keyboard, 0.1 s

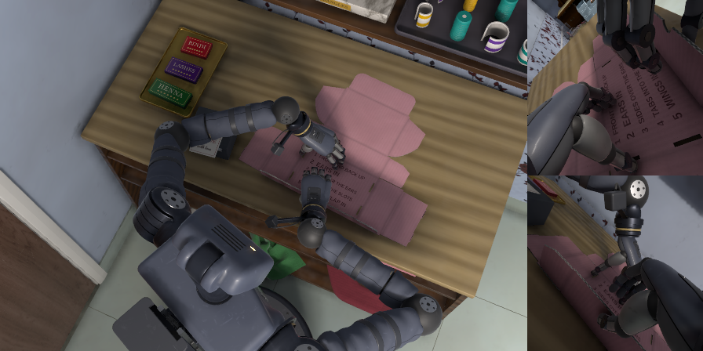R 53 1676 662, 3 92 39, 8 -39 92, 35, tips 19 19 125, 21 70 125, 4 70 126, -12 70 122, -28 72 110. L 86 1734 771, 2 100 1, -91 2 41, 90, tips 14 7 124, 21 -97 126, 4 -99 124, -12 -99 122, -27 -98 106. Base. Camera 1749, -4 92 38, 100 4 0

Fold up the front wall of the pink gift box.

R> d14 f2 w3 k1 q1 x18 thumb -2 2 0 L> x15
